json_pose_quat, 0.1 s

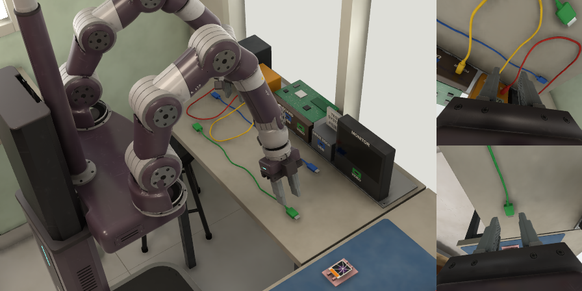R 362 -298 863, 1 -31 -95, 100 0 1, 37. L 490 100 884, 17 7 -98, -42 91 -1, 37. Base. Camera -346 -1136 2051, 39 63 -68, 81 -58 -7
{"right": {"position": [0.362, -0.298, 0.863], "rotation": [0.114, 0.699, 0.698, -0.108], "gripper": 0.037}, "left": {"position": [0.490, 0.100, 0.884], "rotation": [0.090, -0.214, 0.972, 0.017], "gripper": 0.037}, "base": [0.000, 0.000, 0.000]}

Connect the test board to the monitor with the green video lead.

{"right": {"rotation": [0.114, 0.699, 0.698, -0.107]}, "left": {"position": [0.472, 0.105, 0.884], "rotation": [0.088, -0.292, 0.952, 0.025]}}
